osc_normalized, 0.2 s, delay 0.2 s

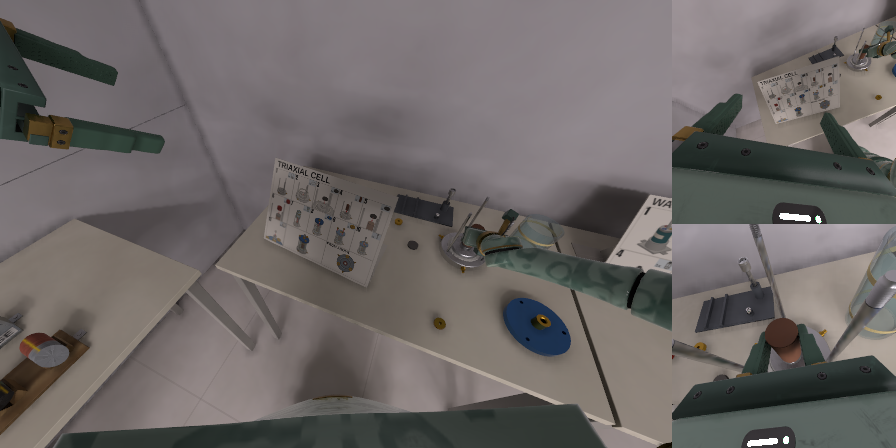R 556 -472 965, 77 -32 -55, -38 -93 1, 37. L 396 230 1412, 69 -45 -57, -71 -59 -40, 110. Base. Camera 108 -3 1510, 68 -3 -73, -4 -100 0

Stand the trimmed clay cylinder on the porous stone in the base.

[0.000, 0.000, 0.000, 0.000, 0.000, 0.000, 0.09, 0.000, 0.000, 0.000, 0.000, 0.000, 0.000, -1.00, 0.000, 0.000, 0.000]
